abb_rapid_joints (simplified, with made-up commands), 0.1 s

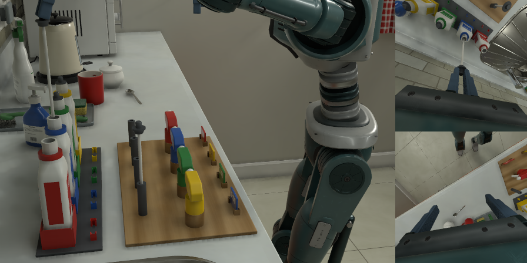R joints 121 50 -95 115 -64 98 -114, 371 -190 317, 0 0 -100, 0 100 0, 110. L joints 115 48 -86 61 -101 104 -137, 570 439 405, 28 20 -94, -56 83 1, 11. Torso joints 491. Base. Camera 166 1354 569, 13 -91 -38, -99 -14 0
T_ROB_R: MoveAbsJ [120.7,50.1,-95.2,115.4,-64.3,98.1,-113.7], v10, fine, tool0;
T_ROB_R: g_MoveTo 110.0;
T_ROB_L: MoveAbsJ [114.8,48.0,-86.2,61.1,-101.4,104.0,-137.3], v10, fine, tool0;
T_ROB_L: g_MoveTo 11.0;
Set_torso [491.3];
Set_base [0.0,0.0,0.0];

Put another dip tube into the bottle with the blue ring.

T_ROB_L: MoveAbsJ [111.3,51.1,-86.4,66.3,-101.4,101.1,-134.2], v300, fine, tool0;
T_ROB_L: g_MoveTo 8.0;
